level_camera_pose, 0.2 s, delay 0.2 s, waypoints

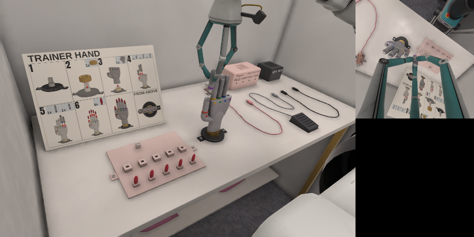R 123 255 600, -1 100 0, -85 -1 -53, 10, tips 0 -10 198, 11 6 199, -10 6 199. Camera 525, 5 56 82, 100 -8 0
R531564400499600500415499447010t500500500i500500500m500500500

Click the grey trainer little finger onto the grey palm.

R546551415500600500414500448008t500515495i477488490m524489490
